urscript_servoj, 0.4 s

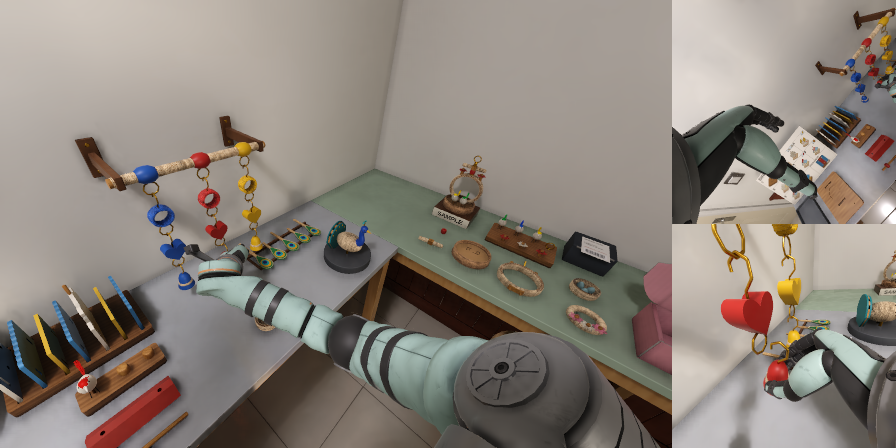R joints 45 15 -23 72 1 -86 154, 686 -211 92, 76 16 -63, 21 -98 1, 24, tips 13 19 105, 17 54 105, 4 56 105. L joints 146 72 -75 86 157 -136 100, 391 201 635, 0 0 -100, -100 0 0, 81, tips 13 10 103, 18 -89 104, 3 -89 105. Torso joints 258. Base. Head -41 31. Camera 119 -59 602, 58 -57 -58, -66 -75 7
servoj([0.7902, 0.2697, -0.4064, 1.2594, 0.0130, -1.4991, 2.6894]) # right
rq_move(180) # right
set_thumb([0.013, 0.019, 0.105]) # right
set_index([0.017, 0.054, 0.105]) # right
set_middle([0.004, 0.056, 0.105]) # right
servoj([2.5420, 1.2591, -1.3174, 1.5093, 2.7387, -2.3660, 1.7458]) # left
rq_move(0) # left
set_thumb([0.013, 0.010, 0.103]) # left
set_index([0.018, -0.089, 0.104]) # left
set_middle([0.003, -0.089, 0.105]) # left
set_torso([0.258])
set_base([0.000, 0.000, 0.0000])
set_head([-0.7211, 0.5401])

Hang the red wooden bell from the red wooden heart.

servoj([0.8915, 0.2458, -0.4001, 1.0856, 0.0427, -1.4737, 2.6345]) # right
rq_move(229) # right
set_thumb([0.013, 0.027, 0.103]) # right
set_index([0.017, 0.050, 0.104]) # right
set_middle([0.004, 0.053, 0.104]) # right
servoj([2.5429, 1.2598, -1.3177, 1.5101, 2.7398, -2.3663, 1.7466]) # left
set_base([0.000, 0.000, -0.0002])
set_head([-0.7193, 0.5402])
